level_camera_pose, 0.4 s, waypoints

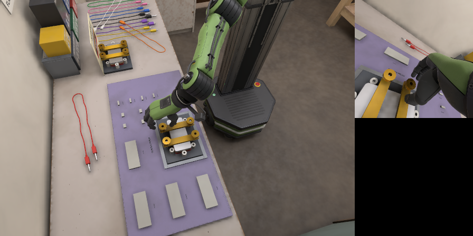R -48 651 358, -3 100 3, -100 -2 -9, 46, tips 15 16 124, 21 77 126, 4 77 125, -13 78 121. Base. Camera 728, 0 86 51, 100 -1 0
R488663339497600503400498491046t500500500i500500500m500500500r500500500 B500500500

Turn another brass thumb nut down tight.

R488662334501600497400501490046i500499500r500499500
